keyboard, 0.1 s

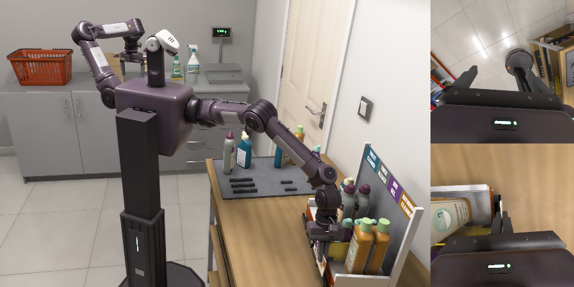R 387 860 871, 0 97 -25, -100 0 -2, 3. L -426 545 1861, 0 100 0, 93 0 -37, 110. Base. Camera 959, 2 45 89, 100 -3 0

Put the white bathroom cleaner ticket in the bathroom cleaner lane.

R> d2 s3 e1 x3
